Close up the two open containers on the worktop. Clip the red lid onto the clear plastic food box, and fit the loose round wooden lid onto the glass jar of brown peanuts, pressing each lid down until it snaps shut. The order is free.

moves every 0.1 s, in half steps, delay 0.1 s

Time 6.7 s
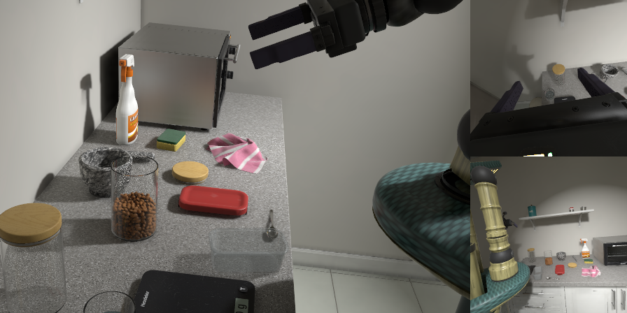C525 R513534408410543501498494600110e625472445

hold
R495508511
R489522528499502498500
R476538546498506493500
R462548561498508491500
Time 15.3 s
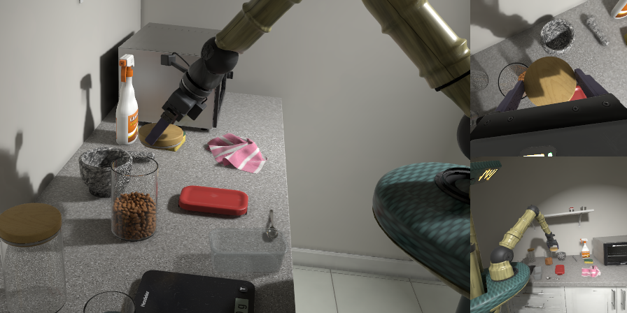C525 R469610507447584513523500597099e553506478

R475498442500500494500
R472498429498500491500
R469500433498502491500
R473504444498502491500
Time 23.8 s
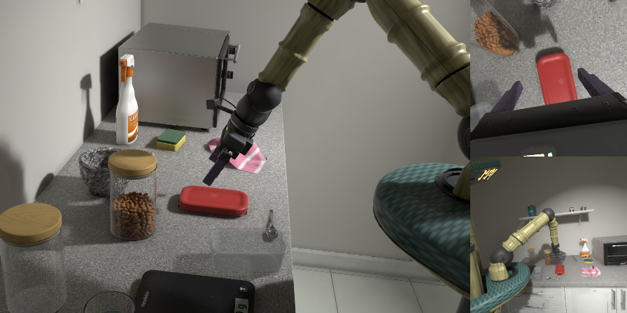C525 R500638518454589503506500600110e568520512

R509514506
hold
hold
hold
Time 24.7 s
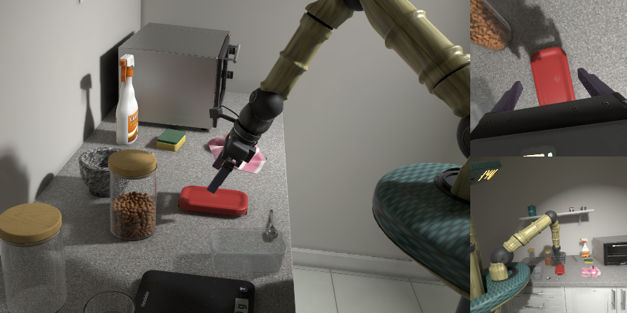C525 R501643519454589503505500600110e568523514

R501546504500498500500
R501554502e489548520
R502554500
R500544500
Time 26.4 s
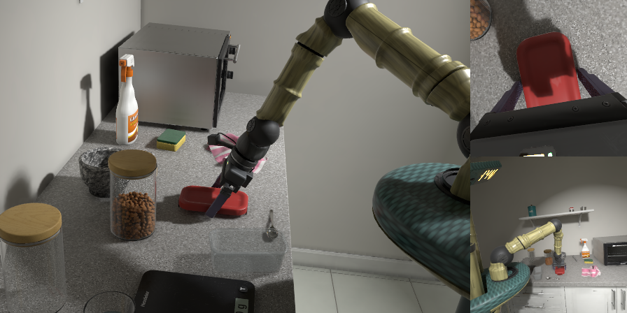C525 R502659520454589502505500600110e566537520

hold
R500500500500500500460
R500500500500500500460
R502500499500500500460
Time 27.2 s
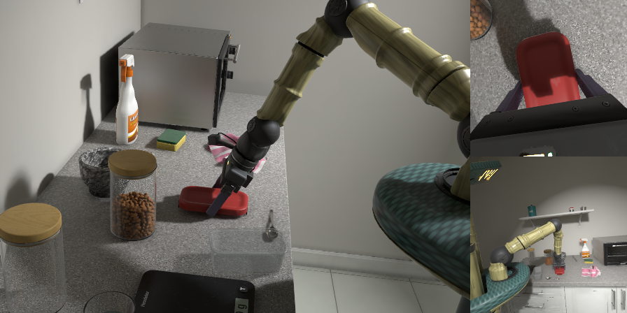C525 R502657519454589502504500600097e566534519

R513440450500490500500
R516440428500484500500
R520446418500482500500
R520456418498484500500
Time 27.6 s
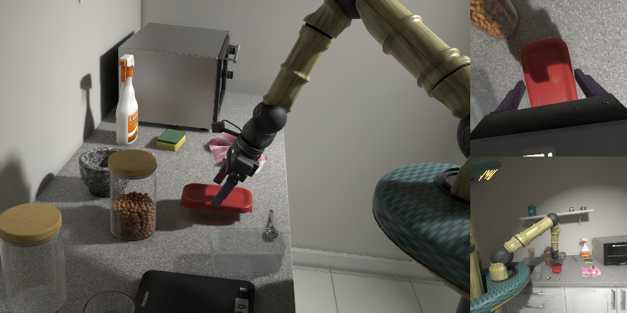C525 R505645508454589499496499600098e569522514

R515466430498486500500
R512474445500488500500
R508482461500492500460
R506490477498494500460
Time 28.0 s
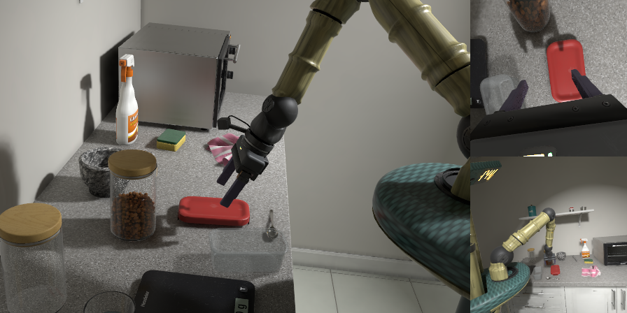C525 R508638494455589494486499599087e569515509

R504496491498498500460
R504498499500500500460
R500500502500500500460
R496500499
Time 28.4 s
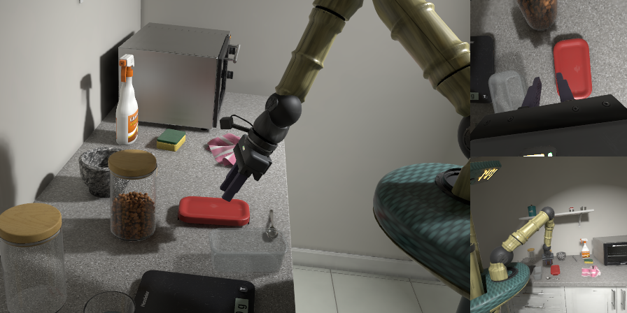C525 R509637492455589493485500599010e570515509

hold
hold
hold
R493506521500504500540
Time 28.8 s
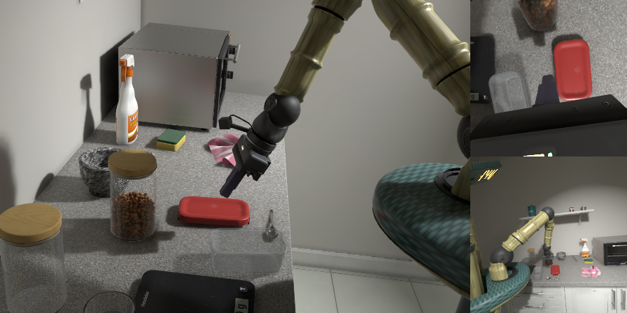C525 R508637492455589493485500599000e569515509

R484514541500508500540
R479516552500512500540
R478516556500514498540
R482516547500510498540
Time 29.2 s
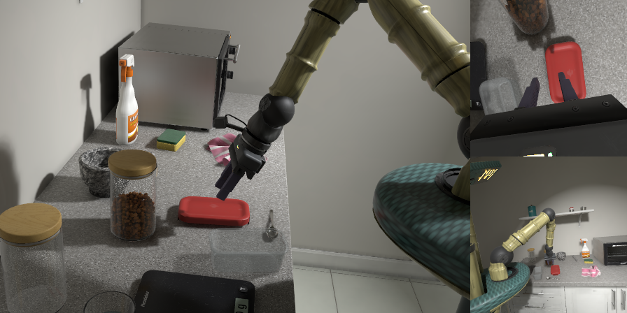C525 R504640500455589496491500600056e568519511

R488510532502506500540
R496502517502504500524
hold
hold
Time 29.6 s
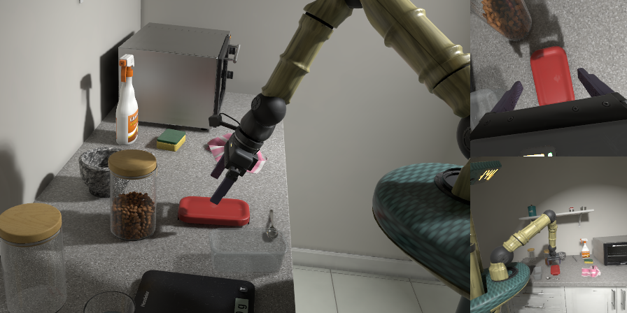C525 R502642507455589498496500600110e567520511

hold
hold
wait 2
R499500496
hold
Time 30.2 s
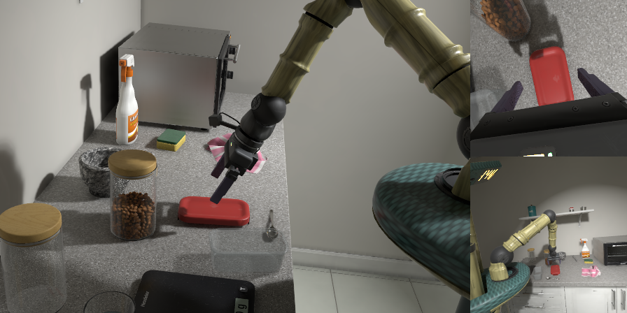C525 R502642507455589499496500600110e567520511

R499500498
hold
hold
R502516500
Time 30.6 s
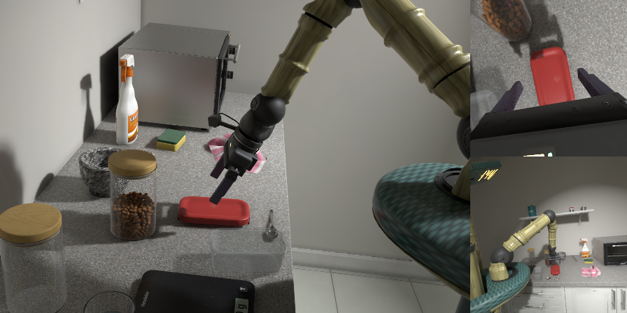C525 R502642506455589498496500600110e566520511

R502534500
R500550502
R500554502
R502552499
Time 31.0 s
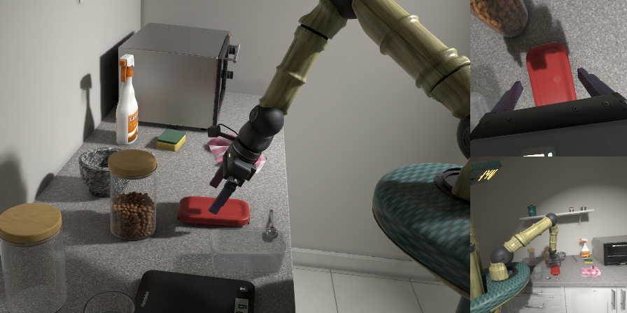C525 R502651506455589498496500600110e564529515

R502544500
R500532500
R500520500500498500500
hold
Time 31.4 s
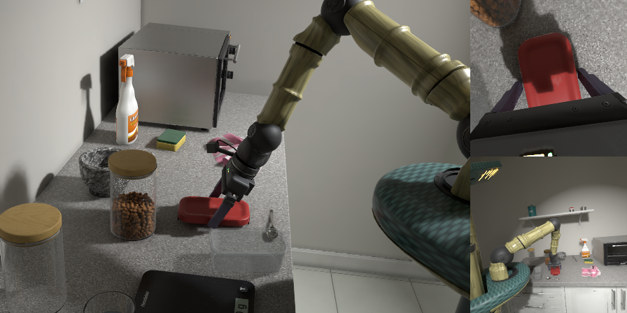C525 R502659507455589498495500600110e563536518

hold
R502498499
hold
hold
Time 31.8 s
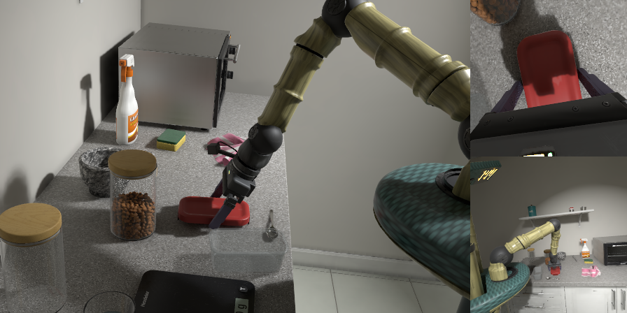C525 R503659507455589498495500600110e564537518

hold
hold
R496500501
R496500501
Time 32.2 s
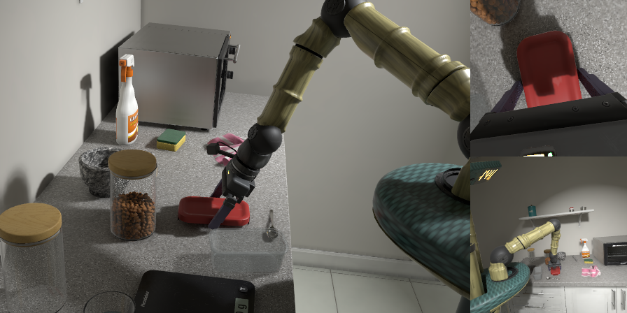C525 R502659507455589498495500600110e563537518

hold
hold
R502498500500502500460
R502500500500500500460
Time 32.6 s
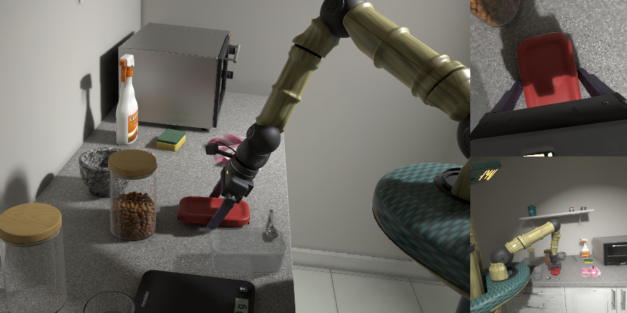C525 R502659507455589498496500600097e563537518

R500500500500500500460
R500500500500500500490
R500496500500500500490
R501476496500500500490
R504452491
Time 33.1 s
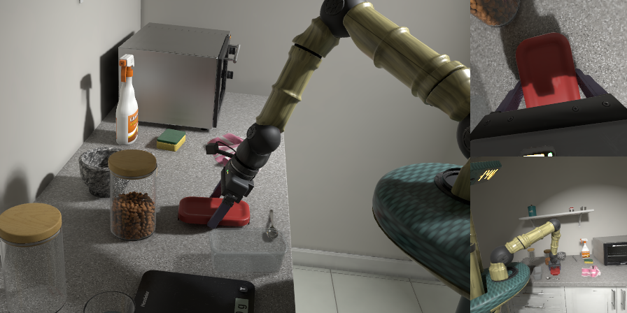C525 R502658507455590498496500600097e563535518

R511432472500494500500
R518426453500490500500
R522434446500488500500
R521448450500488500500
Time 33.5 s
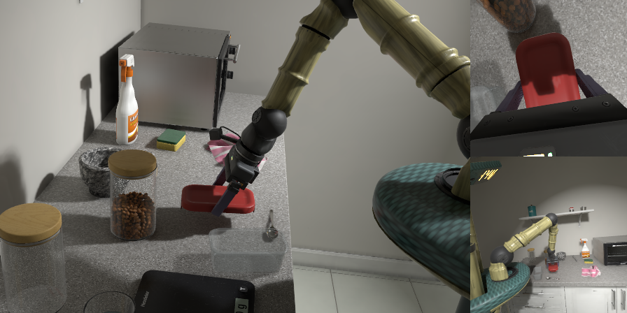C525 R505644499455589496491500600097e567521512

R515464463498492500500
R508476475498496500500
R505488487
R501496496500498500500
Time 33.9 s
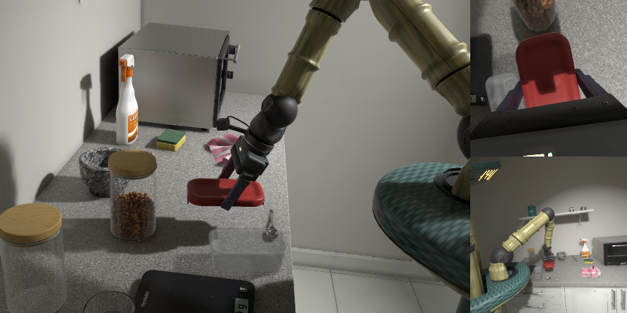C525 R508637492456589493486500599097e569515508

R500500500
hold
hold
hold
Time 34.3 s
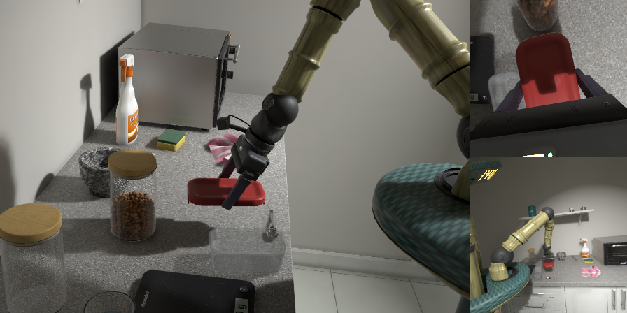C525 R508637492456589493485500599097e569515509

hold
hold
R504500501
hold
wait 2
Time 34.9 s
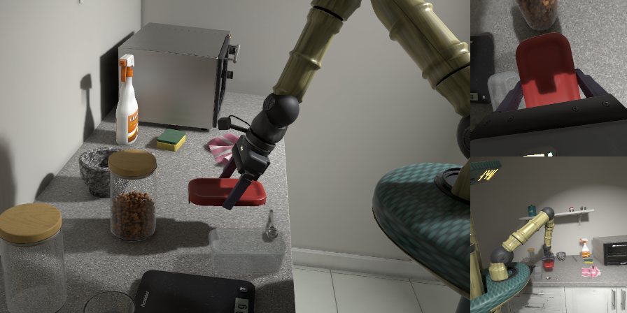C525 R508637492456589493485500599097e569515509

R507500481
R515502463500500498500e486492482
R522502446501500496500
R526502430501500496500
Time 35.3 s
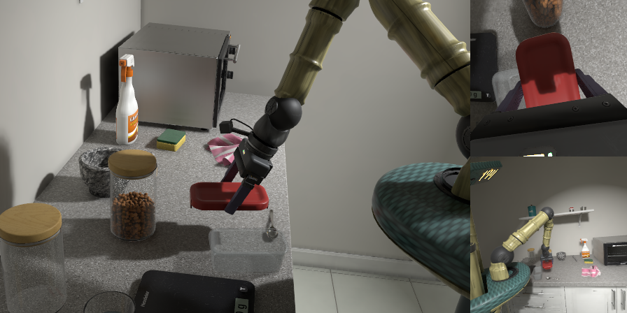C525 R511638485457590493485500599097e566514506

R529504427501500494500
R529506431
R526504436501500496500
R522506444499500496500
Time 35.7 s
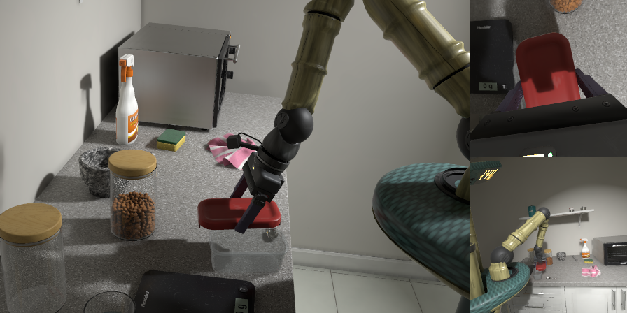C525 R517639470460591494485500599097e561514500

R516512459499500496500
R510516476
R507520487501500496500
R505520495
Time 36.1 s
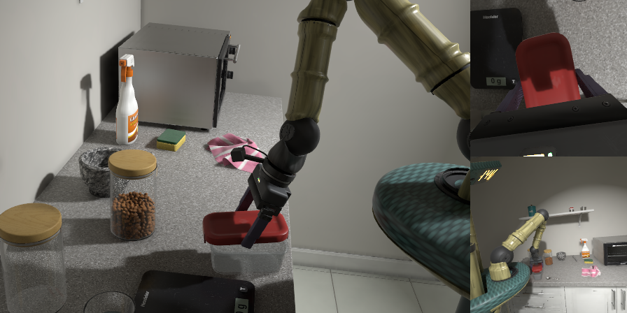C525 R520642464463593494485500599097e556517497

R506514500
R512508503
R514502503500500502500
R512500503499500506500
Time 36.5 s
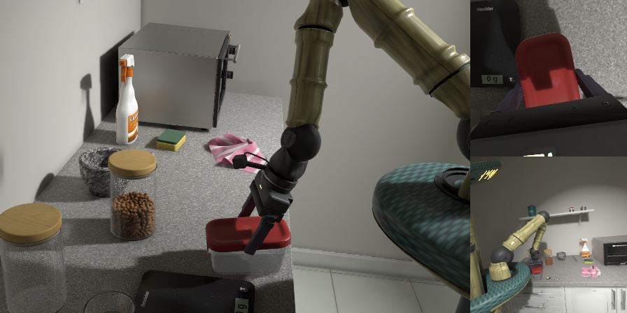C525 R522644464463593494485500599097e555519500

R507504504494500509500
R505506505487500511500
R500506506480500507500
R498506501475500500500
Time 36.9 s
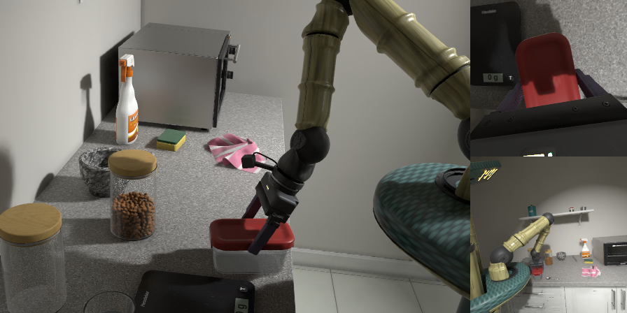C525 R523646465457589486485508599097e562526511

R499504496482500498500
R500502490
R502500490502500500500
R502500492506500501500
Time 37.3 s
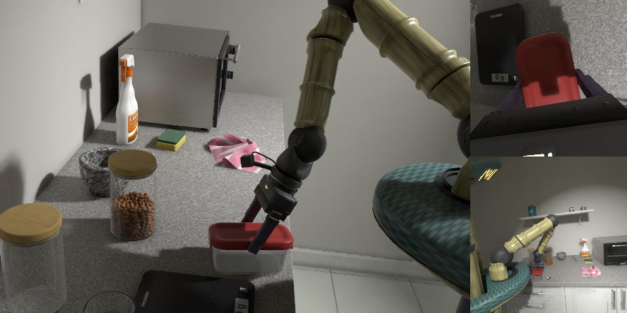C525 R522646464457588480485515598097e565528515

R502504492510500500500
R502506492514500501500
R501506494518498502500e464498464
R501506494518500502500
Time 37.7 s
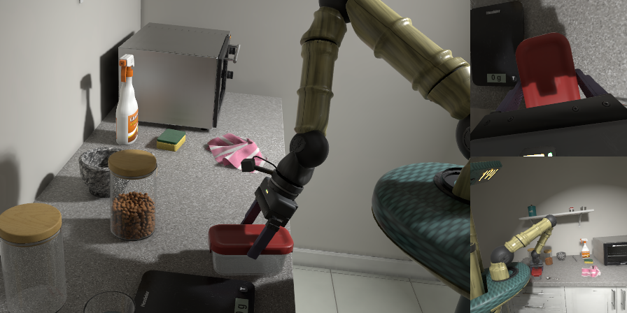C525 R523647462456589488484505599097e558528509

R500504498512500503500
R501502502504500501500
hold
hold
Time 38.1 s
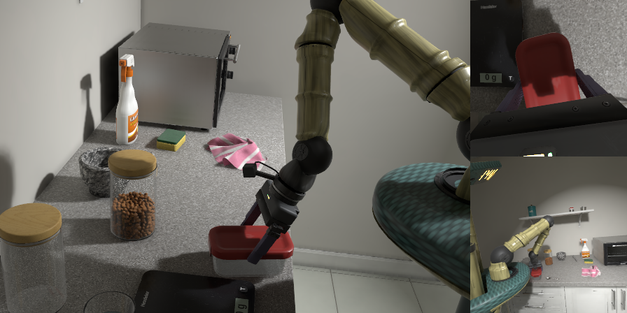C525 R523648462456589493485500599097e556529507

hold
R500506500
R500512500
R500514498
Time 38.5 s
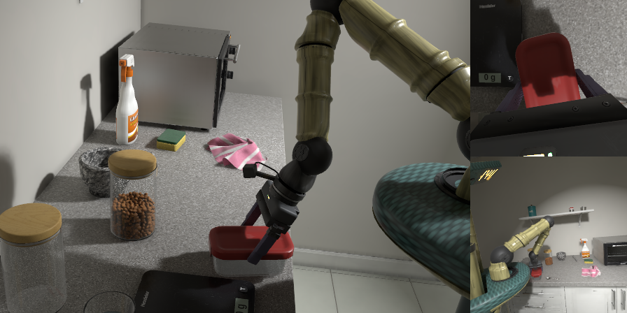C525 R523649462456589493485500599097e555529507

R499520498
R499524498
R498526500
hold
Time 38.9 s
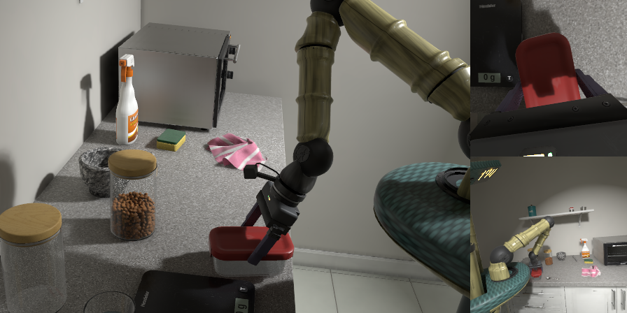C525 R523649462455589493484499599097e555530508

hold
R498526500
hold
R500524500
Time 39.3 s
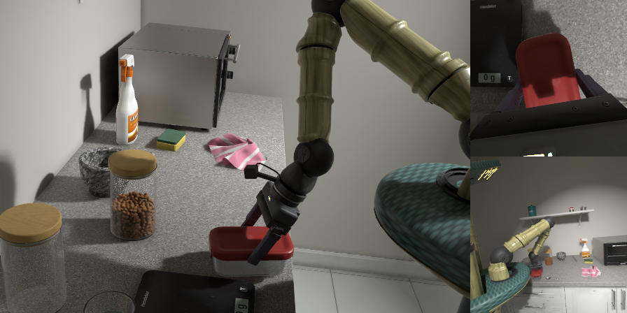C525 R523649462454589493485500599097e556530508

R500514498
R500504498499500498513
R500502498
R498500500500500498500
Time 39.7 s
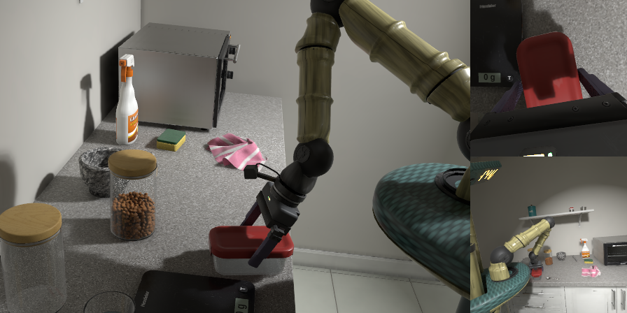C525 R523649462455589493484500599110e556531508

hold
R502494500
R502476500
R502452500
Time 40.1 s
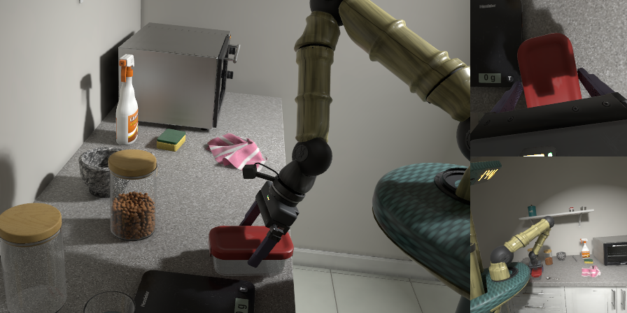C525 R523647462455589493484500599110e556528507

R500426500e534412463
R500412500
R500416498
R502428499500502500500
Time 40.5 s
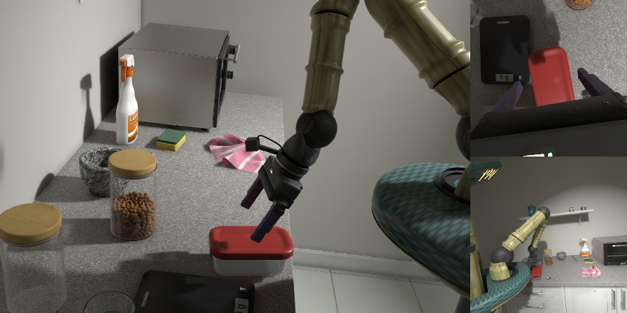C525 R523630462455589493484500599110e565508498

R500448500
R500466502
R500484502
R500494502
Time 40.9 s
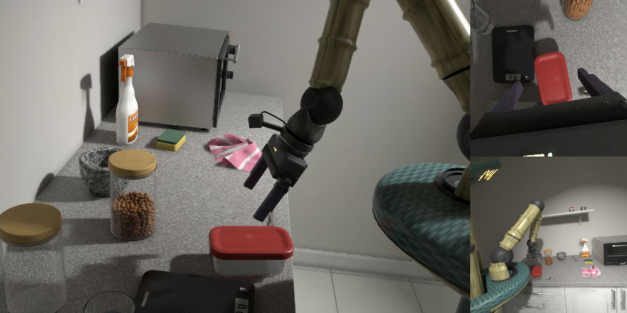C525 R523622462455589493485500599110e572499492

hold
hold
hold
hold
hold
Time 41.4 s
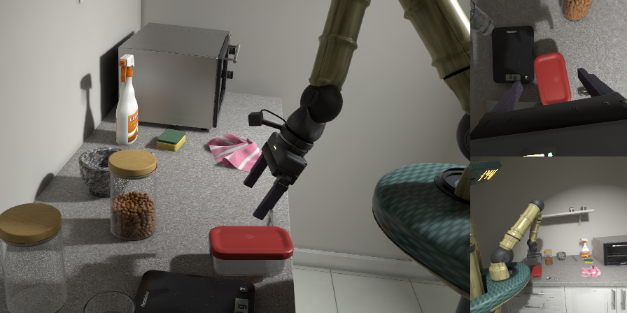C525 R523622462455589493485500599110e572499492

hold
hold
R503500497
hold
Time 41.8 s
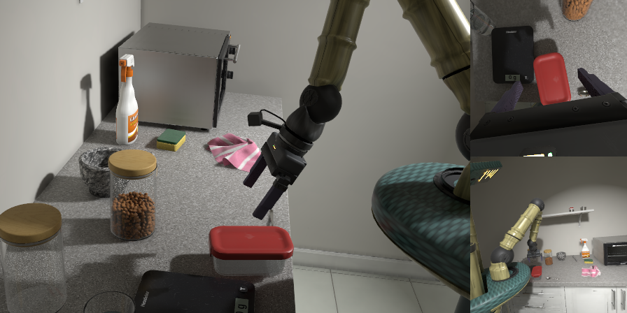C525 R523622463455589493485500599110e572499493

hold
hold
hold
hold
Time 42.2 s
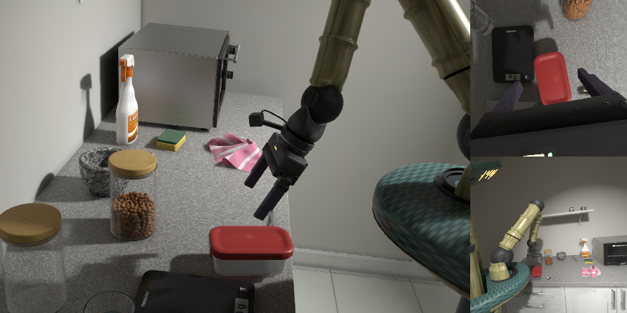C525 R523622462455589493485500599110e572499493

hold
hold
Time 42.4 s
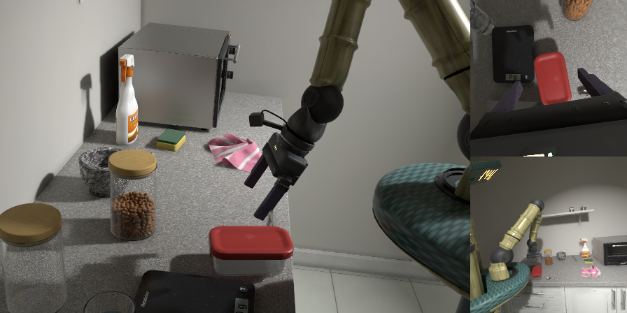C525 R523622462455589493485500599110e572499493

hold
hold
R500498498
R500498498
R500500500
hold
R501500502
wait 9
R501498496
done
